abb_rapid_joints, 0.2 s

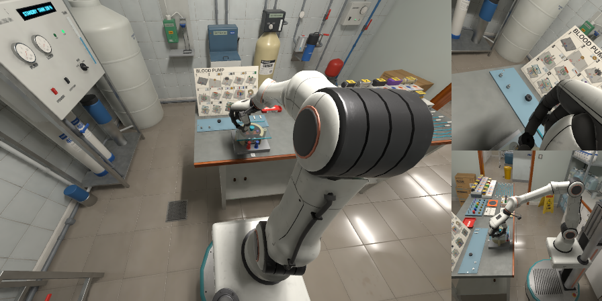R joints 9 5 114 28 41 -74, 617 10 125, 2 0 -100, 89 46 1, 7, tips 25 46 154, 26 85 156, 9 64 89, -14 61 79, -31 60 72. Torso joints 459. Base. Camera 17 148 671, 63 -7 -77, -11 -99 0
MoveAbsJ [8.9,5.2,113.6,27.9,40.8,-74.1], vmax, fine, tool0;
g_MoveTo 7.2;
Set_thumb [25.2,46.3,153.8];
Set_index [25.8,85.5,155.6];
Set_middle [9.3,64.2,89.0];
Set_ring [-14.1,60.7,79.5];
Set_little [-31.2,59.8,71.9];
Set_torso [459.5];
Set_base [0.0,0.0,0.0];

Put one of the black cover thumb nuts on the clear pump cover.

MoveAbsJ [8.9,5.4,113.8,27.6,41.1,-74.0], vmax, fine, tool0;
g_MoveTo 0.0;
Set_thumb [28.1,59.5,148.7];
Set_index [28.3,72.6,149.5];
Set_middle [9.3,64.2,88.9];
Set_ring [-14.4,60.7,79.3];
Set_little [-30.7,59.8,71.7];
Set_base [0.1,0.1,0.0];
